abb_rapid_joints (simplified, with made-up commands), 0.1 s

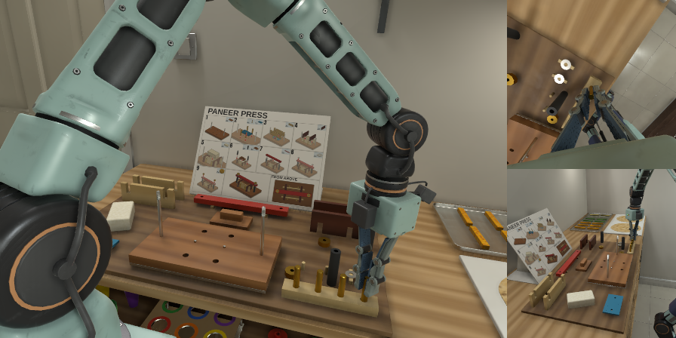R joints 16 36 -37 106 29 47 -23, 366 -338 74, 0 0 -100, -71 -70 0, 10. Torso joints 360. Base. Camera -159 -254 466, 91 23 -35, 26 -97 3
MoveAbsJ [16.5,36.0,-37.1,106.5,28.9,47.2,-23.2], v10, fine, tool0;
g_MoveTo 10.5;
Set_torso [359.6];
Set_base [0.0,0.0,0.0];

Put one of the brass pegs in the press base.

MoveAbsJ [14.4,33.3,-38.7,106.1,26.7,49.9,-20.9], v150, fine, tool0;
g_MoveTo 0.1;
Set_base [0.0,0.2,0.0];
